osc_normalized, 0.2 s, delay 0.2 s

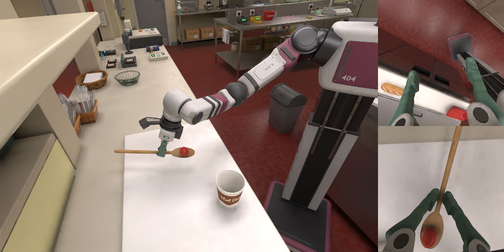R 523 -544 977, 15 -31 -94, -90 -43 0, 9. L 270 287 1179, 0 0 -100, 0 -100 0, 100. Camera 905 -171 1453, -68 -45 -58, -51 86 -6

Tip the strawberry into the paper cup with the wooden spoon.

[0.125, 0.224, 0.079, -0.004, -0.005, -0.054, 1.00, 0.000, 0.000, 0.000, 0.000, 0.000, 0.000, -1.00]
